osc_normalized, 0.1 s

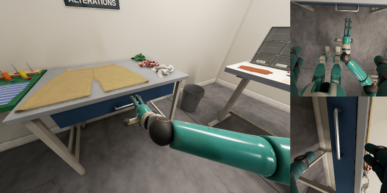R 524 -150 726, 91 0 -41, 41 0 91, 90, tips 0 -53 146, 12 54 147, -12 54 147. L 473 -94 1136, 0 0 -100, 0 -100 0, 126, tips 0 75 145, 12 -74 147, -12 -74 147. Base. Head -26 35. Camera 187 -38 1050, 73 -35 -58, -43 -90 0

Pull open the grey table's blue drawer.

[0.025, 0.001, -0.017, 0.002, -0.008, 0.001, -0.31, 0.000, 0.010, -0.003, 0.000, -0.009, 0.000, 0.000, -0.009, 0.000, 0.000, 0.000, 0.000, 0.000, 0.000, 0.000, -1.00, 0.000, 0.000, 0.000, 0.000, 0.000, 0.000, 0.000, 0.000, 0.000, 0.000, 0.000, 0.000, 0.000, 0.000]
